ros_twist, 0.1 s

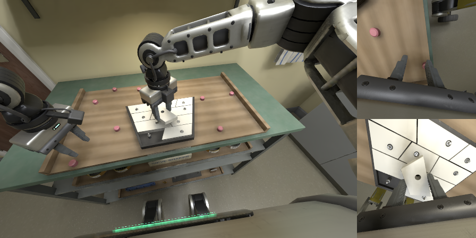R 415 11 891, 0 0 -100, 68 -73 0, 48. L 314 269 887, 1 -1 -100, -94 33 -1, 40. Base. Head -7 51. Camera 115 -9 1215, 62 -8 -78, -12 -99 0

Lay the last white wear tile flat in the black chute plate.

right_twist: {linear: {x: -0.159, y: 0.113, z: 0.000}, angular: {x: 0.00, y: 0.00, z: 1.95}}
right_gripper: {position: 0.038}
left_twist: {linear: {x: -0.067, y: 0.121, z: -0.070}, angular: {x: 0.00, y: 0.07, z: -0.31}}
left_gripper: {position: 0.040}
cmd_vel: {linear: {x: 0.000, y: 0.000}, angular: {z: 0.00}}
head: {pan: 0.00, tilt: 0.00}
